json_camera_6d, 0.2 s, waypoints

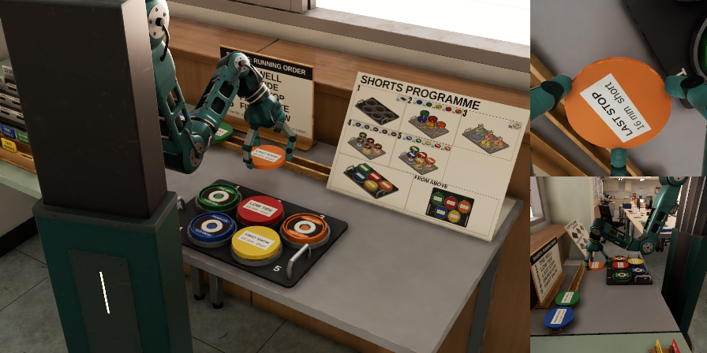R 0 -57 1741, 2 85 53, -99 -6 13, 99, tips 0 -59 152, 50 29 152, -49 28 152. Base. Camera 954, -2 -85 -53
{"arm": {"position": [0.000, -0.057, 1.741], "rotation": [-0.142, 0.528, -0.837, -0.990, -0.057, 0.132], "gripper": 0.099, "thumb": [0.000, -0.059, 0.152], "index": [0.050, 0.029, 0.152], "middle": [-0.049, 0.028, 0.152]}, "base": [0.000, 0.000, 0.000]}

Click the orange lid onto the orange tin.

{"arm": {"position": [0.021, -0.027, 1.693], "rotation": [-0.142, 0.528, -0.837, -0.990, -0.057, 0.132], "gripper": 0.084, "thumb": [0.000, -0.025, 0.147], "index": [0.008, 0.001, 0.139], "middle": [-0.009, 0.002, 0.140]}, "base": [0.000, 0.000, 0.000]}
